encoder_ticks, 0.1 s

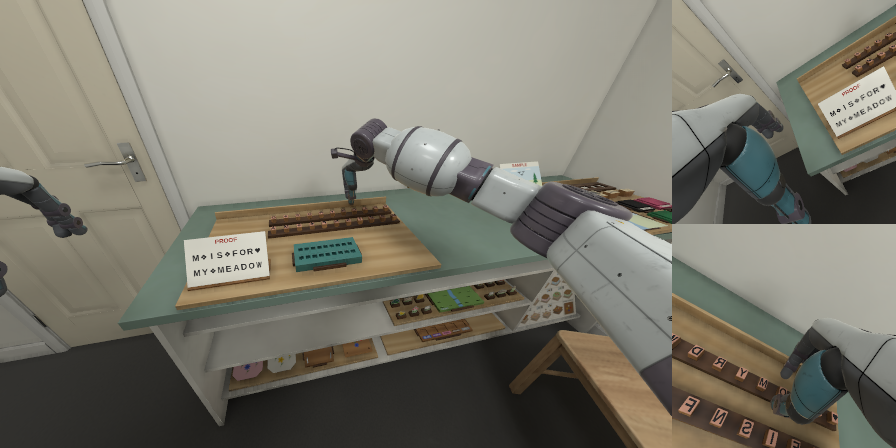R joints 119 41 -72 76 59 -73 42, 980 -276 911, -1 2 -100, 99 -12 -1, 15, tips 21 33 153, 23 83 155, 8 54 93. L joints 103 69 -36 126 72 -97 47, 637 333 1046, 0 0 -100, -100 0 0, 119, tips 22 14 152, 30 -130 154, 6 -130 154. Torso joints 281. Base. Head -16 31. Camera 264 -24 1253, 82 -23 -52, -27 -96 0
3404,2511,1225,2911,2715,1219,2524,15,21,33,153,23,83,155,8,54,93,3217,2835,1635,3486,2872,947,2580,119,22,14,152,30,-130,154,6,-130,154,281,0,0,2048,1871,2404

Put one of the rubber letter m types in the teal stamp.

3388,2498,1205,2918,2651,1259,2581,15,21,34,153,23,83,155,8,54,92,3218,2834,1636,3487,2874,946,2581,119,22,14,152,30,-130,154,6,-130,154,280,0,0,2048,1872,2404
